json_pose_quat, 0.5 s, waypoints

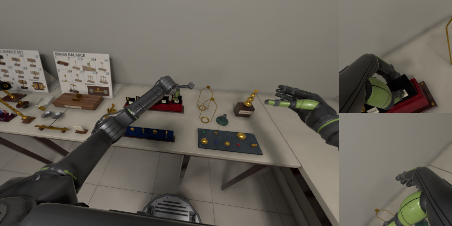R 451 -323 310, 68 70 -20, 72 -70 0, 96, tips 15 -12 123, 21 106 124, 4 106 125, -13 107 122, -28 104 102. L 655 22 99, 14 -14 -98, -99 -1 -14, 7, tips 15 -34 124, 24 -55 125, 6 -56 125, -10 -40 59, -21 -40 54. Base. Camera 102 7 553, 68 8 -73, 11 -99 0
{"right": {"position": [0.451, -0.323, 0.310], "rotation": [0.245, -0.713, -0.302, -0.583], "gripper": 0.096, "thumb": [0.015, -0.012, 0.123], "index": [0.021, 0.106, 0.124], "middle": [0.004, 0.106, 0.125], "ring": [-0.013, 0.107, 0.122], "little": [-0.028, 0.104, 0.102]}, "left": {"position": [0.655, 0.022, 0.099], "rotation": [0.000, -0.704, 0.703, -0.098], "gripper": 0.007, "thumb": [0.015, -0.034, 0.124], "index": [0.024, -0.055, 0.125], "middle": [0.006, -0.056, 0.125], "ring": [-0.010, -0.040, 0.059], "little": [-0.021, -0.040, 0.054]}, "base": [0.000, 0.000, 0.000]}

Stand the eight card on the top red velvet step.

{"right": {"position": [0.452, -0.323, 0.310], "rotation": [0.246, -0.713, -0.302, -0.583]}, "left": {"position": [0.653, 0.023, 0.115], "gripper": 0.000, "thumb": [0.016, -0.046, 0.120], "index": [0.023, -0.050, 0.123], "middle": [0.005, -0.050, 0.122], "ring": [-0.011, -0.042, 0.057], "little": [-0.021, -0.042, 0.051]}}
